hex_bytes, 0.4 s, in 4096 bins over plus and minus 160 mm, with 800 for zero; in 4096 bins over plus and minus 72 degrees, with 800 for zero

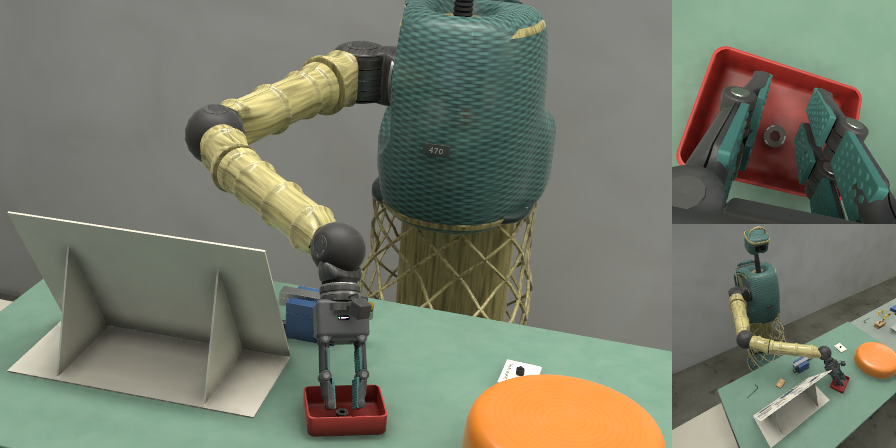R 49 861 1347, 7 80 -60, -99 -1 -13, 31. Camera 902, 2 39 92, 100 -4 0

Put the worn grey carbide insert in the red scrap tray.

9457DE4D7800800800B93
